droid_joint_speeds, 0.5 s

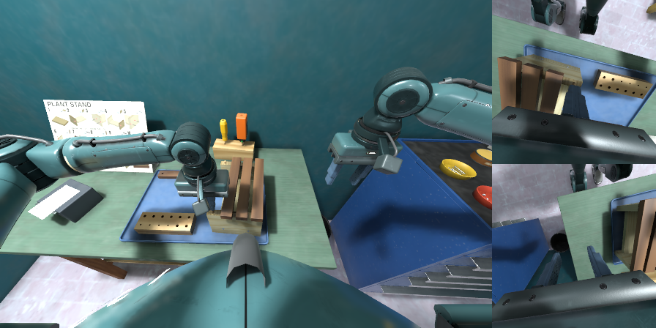R joints 92 62 -81 124 97 -98 64, 368 -236 245, 0 1 -100, 2 100 1, 50. L joints 78 36 -84 124 82 -95 86, 344 94 165, 1 -1 -100, 3 100 -1, 0. Torso joints 406. Base. Head 0 45. Camera 111 0 556, 71 0 -71, 0 -100 0

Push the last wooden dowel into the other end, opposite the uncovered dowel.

[0.00, 0.00, 0.00, -0.01, 0.00, 0.00, 0.00, 0.55, -0.06, 0.00, -0.05, -0.01, -0.09, 0.05, -0.01, 1.00, 0.000, 0.000, 0.000, 0.000, 0.00, 0.00]
